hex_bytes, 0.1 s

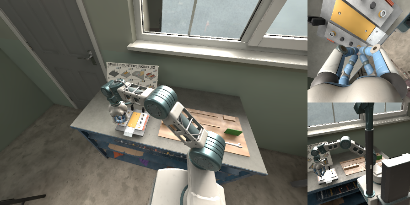R -213 637 426, 0 100 -1, -46 -1 -89, 11, tips 0 -14 158, 16 0 158, 0 17 158, -16 0 158. Base. Camera 727, 0 74 67, 100 0 0

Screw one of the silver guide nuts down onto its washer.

7FD7FC80E80D7FB748F778008197F37DF8007E98007D27E98208007E9800800800
